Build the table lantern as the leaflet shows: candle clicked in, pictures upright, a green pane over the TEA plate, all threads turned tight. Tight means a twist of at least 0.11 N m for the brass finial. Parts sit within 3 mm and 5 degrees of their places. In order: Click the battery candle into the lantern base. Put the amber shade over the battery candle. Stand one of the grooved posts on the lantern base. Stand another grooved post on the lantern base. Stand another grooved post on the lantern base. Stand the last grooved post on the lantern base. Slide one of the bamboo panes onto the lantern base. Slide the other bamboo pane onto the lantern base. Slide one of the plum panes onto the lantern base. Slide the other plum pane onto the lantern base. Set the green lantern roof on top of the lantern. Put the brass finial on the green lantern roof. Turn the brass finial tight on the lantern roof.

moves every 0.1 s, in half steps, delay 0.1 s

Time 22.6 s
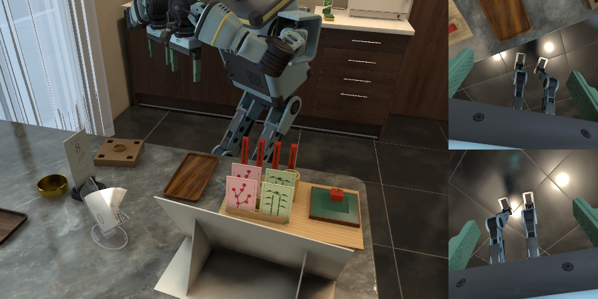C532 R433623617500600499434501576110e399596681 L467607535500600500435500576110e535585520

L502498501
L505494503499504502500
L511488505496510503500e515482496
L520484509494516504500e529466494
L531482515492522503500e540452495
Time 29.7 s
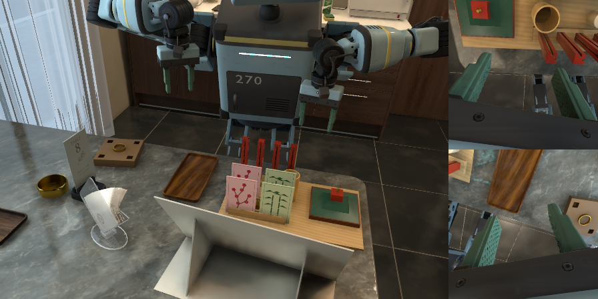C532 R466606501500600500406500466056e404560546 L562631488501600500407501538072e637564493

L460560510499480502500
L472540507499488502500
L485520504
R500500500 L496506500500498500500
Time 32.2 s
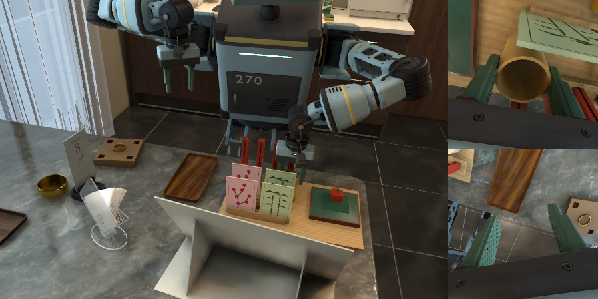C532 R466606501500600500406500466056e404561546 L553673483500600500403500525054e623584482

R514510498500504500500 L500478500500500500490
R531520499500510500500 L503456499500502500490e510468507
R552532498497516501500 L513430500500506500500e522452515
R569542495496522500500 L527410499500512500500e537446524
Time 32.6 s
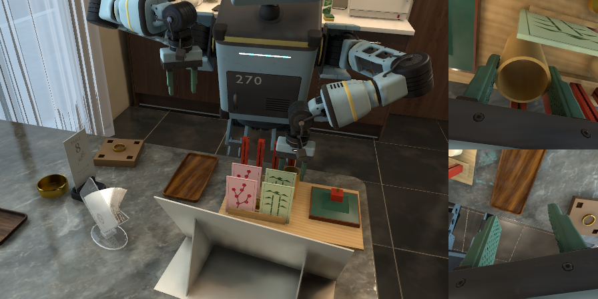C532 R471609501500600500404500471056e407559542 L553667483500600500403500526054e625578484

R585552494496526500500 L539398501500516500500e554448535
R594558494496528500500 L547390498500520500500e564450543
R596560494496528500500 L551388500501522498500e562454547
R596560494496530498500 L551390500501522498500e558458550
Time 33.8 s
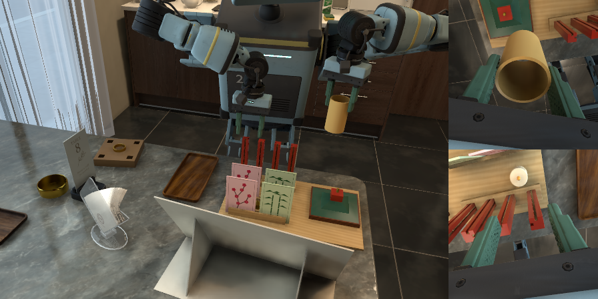C532 R521641497498600493403499525056e450559508 L579606482500600500421500561054e653560507

hold
hold
R497510483
R495524469498500499500
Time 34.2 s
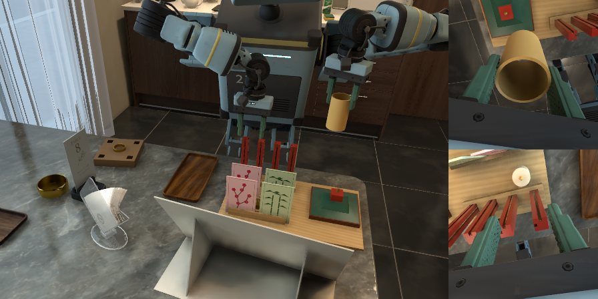C532 R521641497498600493403500525056e450559508 L579606483500600500421500561054e653560507

R494548471
R494566480
R497578492e513542482
R499582497e518542482 Le498492504
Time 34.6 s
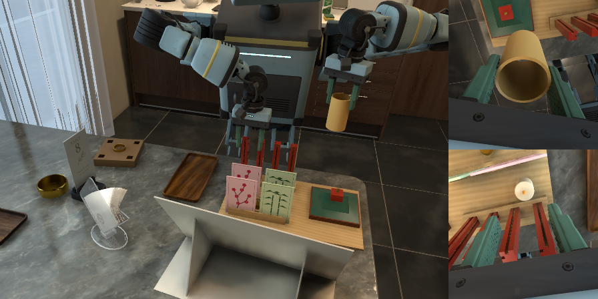C532 R520653491498600493403500525056e451568504 L579606483500600500421500561054e653560507

R500586500e519548483
R500584500e514550485
R500580500e518548486
R500572500
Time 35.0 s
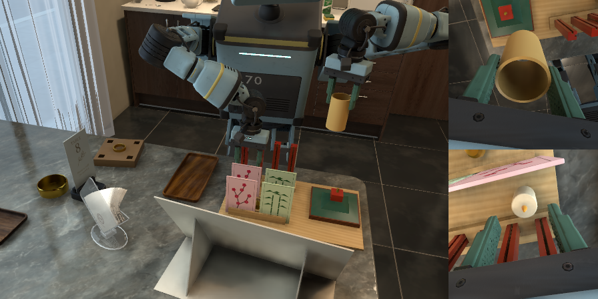C532 R520672491498600493403500525056e455578501 L579606483500600500421500561054e652559508

R501558503
R500538500
R500518500
hold
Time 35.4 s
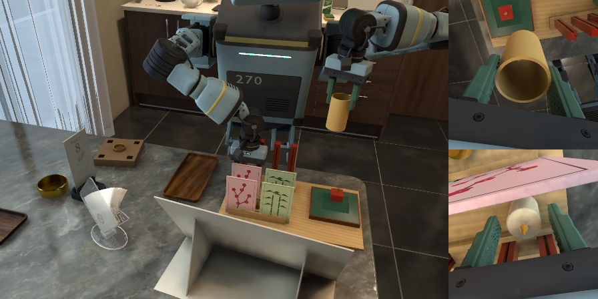C532 R520683491498600492403500525056e457585500 L579606483500600500421500561054e653559508

hold
R500500500
R500500500500500500460
R500500500500500500460
R500500500500500500460
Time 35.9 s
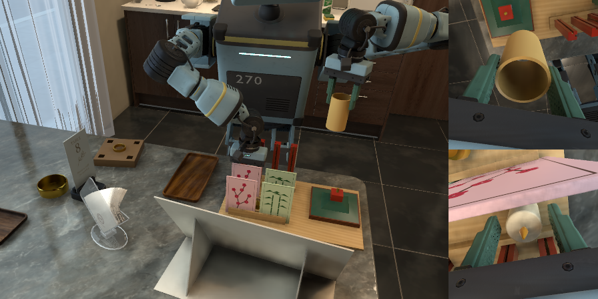C532 R520683491499600492403500525050e457585500 L579606483500600500421500561054e653559508

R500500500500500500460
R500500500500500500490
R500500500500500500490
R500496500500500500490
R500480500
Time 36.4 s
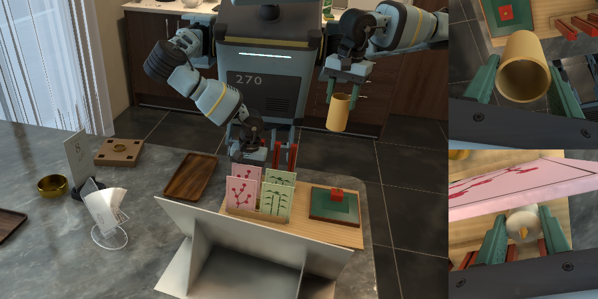C532 R520683491498600492403500525036e457584500 L579606483500600500421500561054e653559508

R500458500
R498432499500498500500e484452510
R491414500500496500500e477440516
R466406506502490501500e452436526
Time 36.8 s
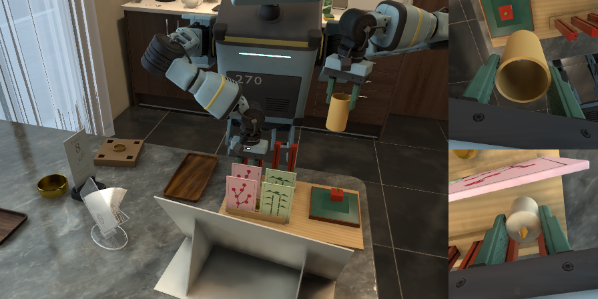C532 R520674491499600492403501524037e455579501 L579606483500600500421500561054e653559508

R439408511504482502500e426442540
R424406511504476500500e415440553
R421414513506474501500
R422412511504474502500
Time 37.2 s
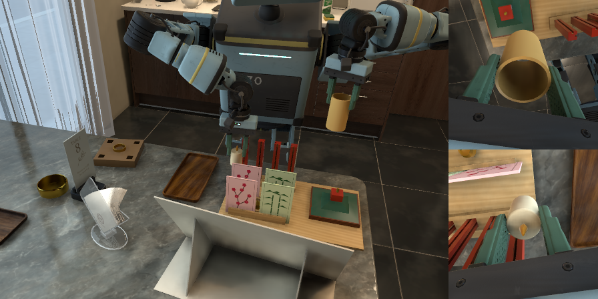C532 R506651493499600494400500509036e435563513 L579606483500600500421500561054e653559508

R419412512504474502500
R419410512505474503500
R419412512506474501500
R419412512504474500500e435486580
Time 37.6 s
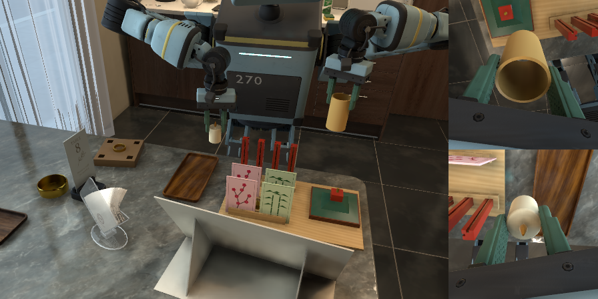C532 R489632496500600497401499490036e417558529 L579606483500600500421500561054e653559508

R421412513504474502500e444492575
R426418511504476502500e450516558
R434428509504480502500
R449448505504486502500
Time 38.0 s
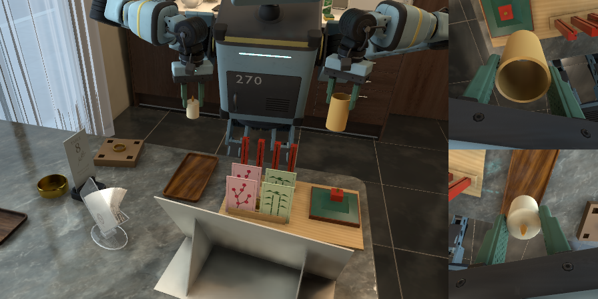C532 R472613499500600499404500472036e406559543 L579606483500600500421500561054e653559508

R467464504502490501500
R484482501
hold
hold
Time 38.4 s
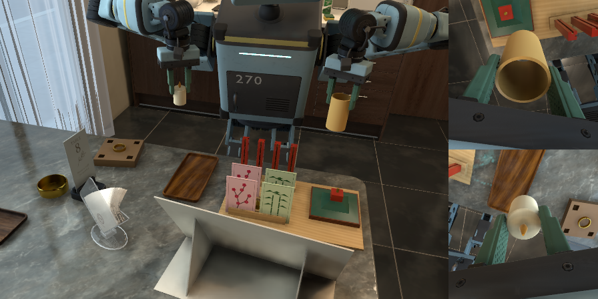C532 R466607500500600500406500466036e405560546 L579606483500600500421500561054e653559508

hold
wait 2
B501498495
B502495485
L498500499 B503491474
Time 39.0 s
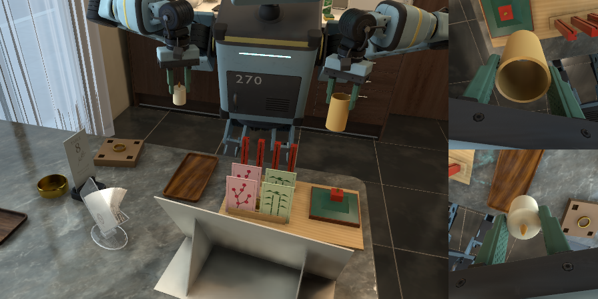C532 R465607500500600500406500467036e403559548 L578606482500600500421500562054e650559505

R496500500 B503487463
B504483454
B505480445
B506478438
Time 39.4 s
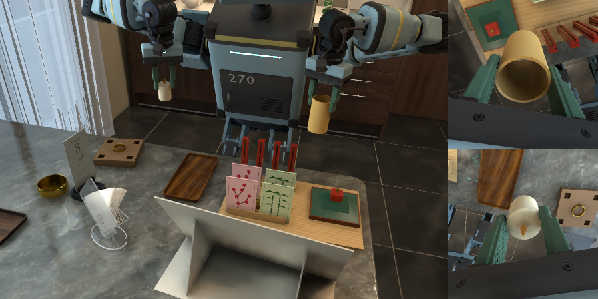C532 R449606509500600500402500478036e392559567 L559606477500600500429500571054e631559490

B507476432
B507474427
B507472423
B506472421
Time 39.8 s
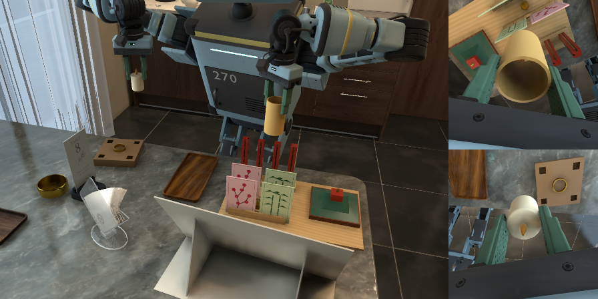C532 R423607529500600500400500500036e379560598 L524606474500600500446500584054e596559471

B506472422
B507472423
B507473425
B506475429
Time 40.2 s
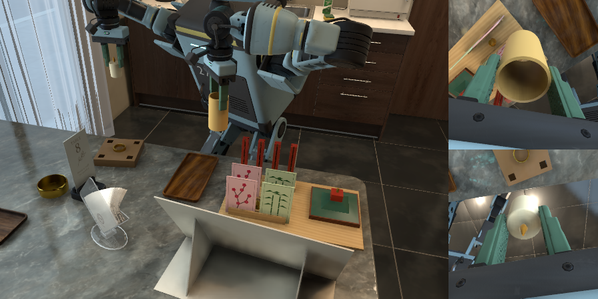C532 R400607558500600500403500523036e374560635 L485606481500600500468500595054e555559461

B506477435
B505480442
B505483450
B504486459
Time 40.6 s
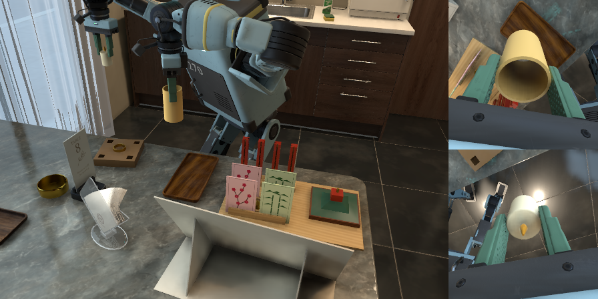C532 R387607584500600500409500542036e376560663 L456606492500600500486500599054e523559459

B503489469
B502492479
B501496490
hold
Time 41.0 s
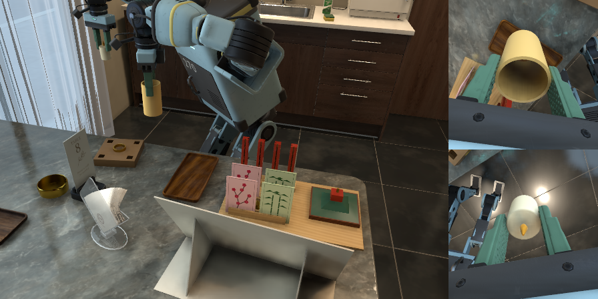C532 R383607597500600500413500549036e379560674 L444606499500600500495500600054e510559460

hold
hold
hold
hold
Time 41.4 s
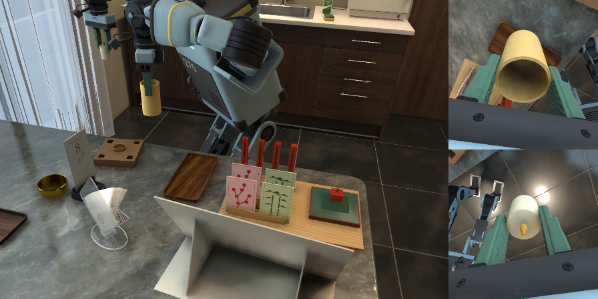C532 R383607596500600500413500549036e379559673 L444606499500600500495500600054e511559460

hold
hold
R506514487
R510532474
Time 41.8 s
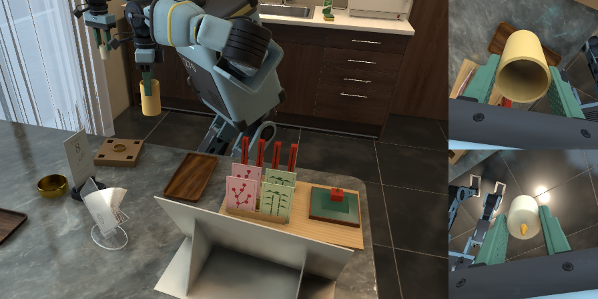C532 R383607596500600500413500549036e378560672 L444606499500600500495500600054e511559460

R518550458
R523566442497500501500
R527578433e478508430
R529584430497500501500e480510415
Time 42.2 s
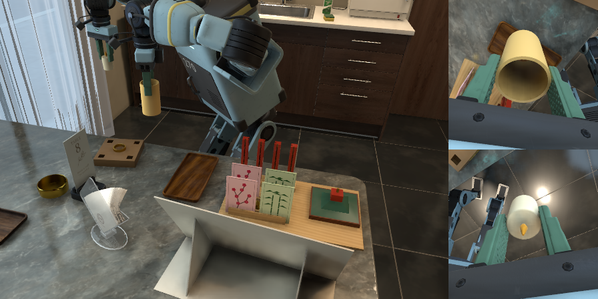C532 R388619586499600500413500549036e374561660 L444606499500600500495500600054e511559460

R531586426496500503500
R531586426
R531586426496500500500
R531586426e495534407
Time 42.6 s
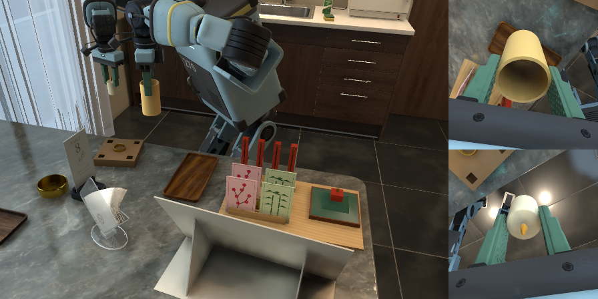C532 R393636572498600499413499549036e371565644 L444606499500600500495500600054e511559460

R529588425497500501500
R528586427496500503500
R528580431
R525570439
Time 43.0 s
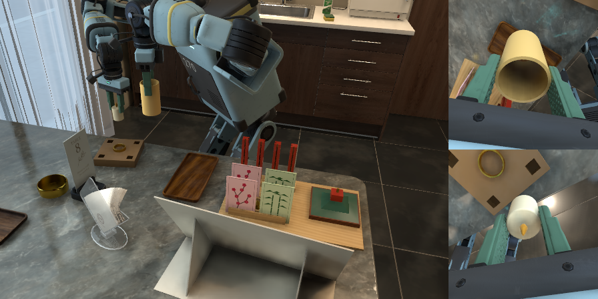C532 R401657554498600497413500549036e371577619 L444606499500600500495500600054e511559460

R517552455497500501500
R510534469e513516464
R505516485e505506485
Re503500495
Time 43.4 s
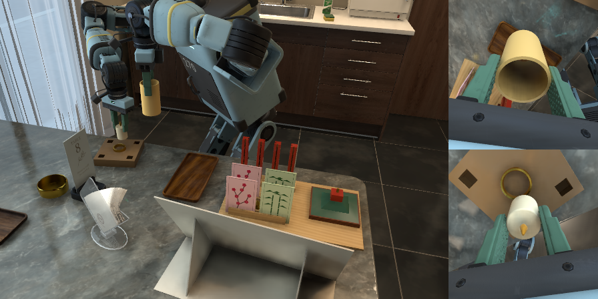C532 R404667545497600496413500549036e374582611 L444606499500600500495500600054e511559460

hold
hold
hold
R500500500
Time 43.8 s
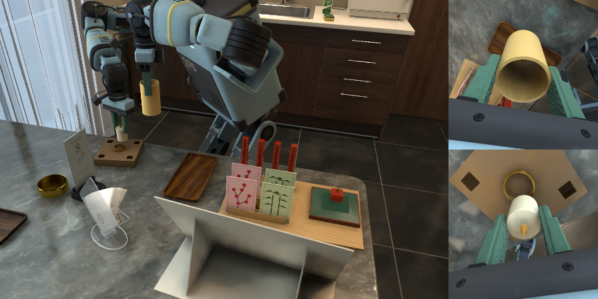C532 R405667545497600495413500549036e374582611 L444606499500600500495500600054e511559460

R495504491
R489510477499500502500
R487518472
R491526478
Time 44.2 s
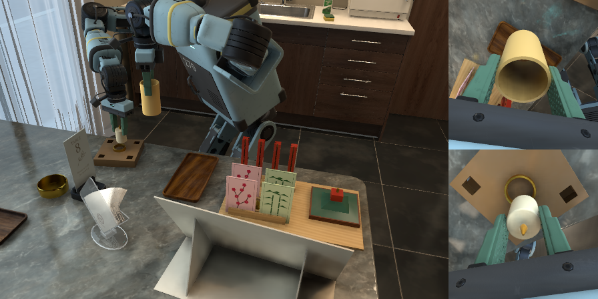C532 R403669541497600495413499549036e375584608 L444606499500600500495500600054e511559460

R494530488498500499500
R497528496
R498528499
R500526500
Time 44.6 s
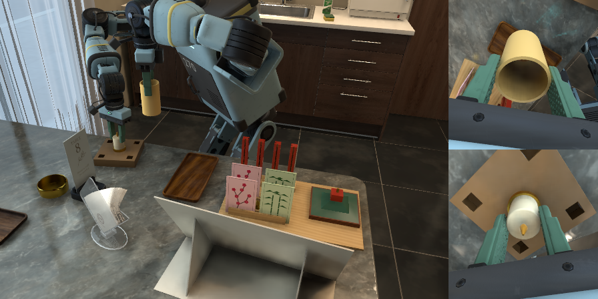C532 R402675539497600495413500549036e375588607 L444606499500600500495500600054e511558460

R500528500
R500530500
hold
hold
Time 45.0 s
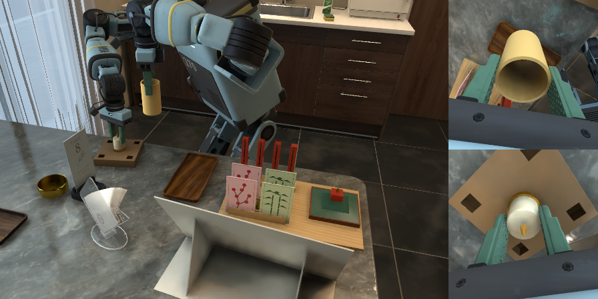C532 R402675539497600494413500549036e375588607 L444606500500600500495500600054e511559460

hold
R500520500
R500512500
R500502500
R500494500
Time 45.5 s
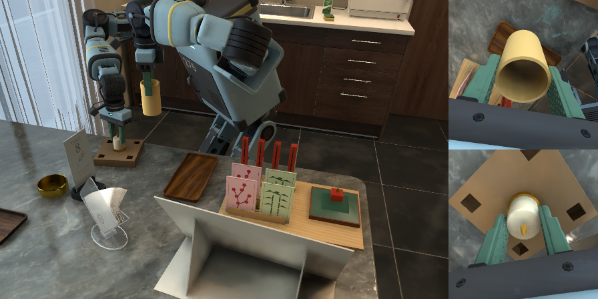C532 R402675539497600494413500549036e375588607 L444606499500600500495500600054e511559460

R500492500
hold
hold
hold
R500492500500500500520
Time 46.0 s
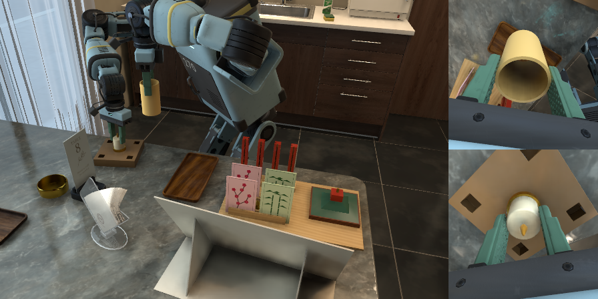C532 R402675539497600494413500549036e375588607 L444606499500600500495500600054e511559460

hold
hold
hold
R500500500
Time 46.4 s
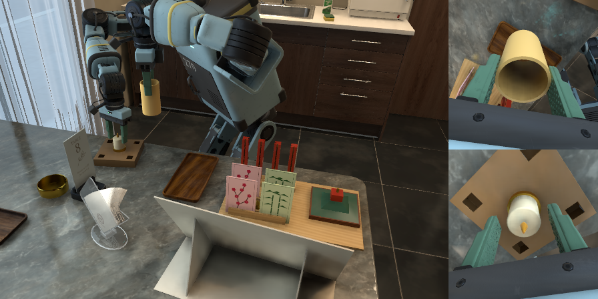C532 R402674539497600494413500549056e375587607 L444606499500600500495500600054e511558460

R500484500e501486498
R499462502e501468503 L499502502
R498438514 L492510512
R491422529501500498500 L482522525
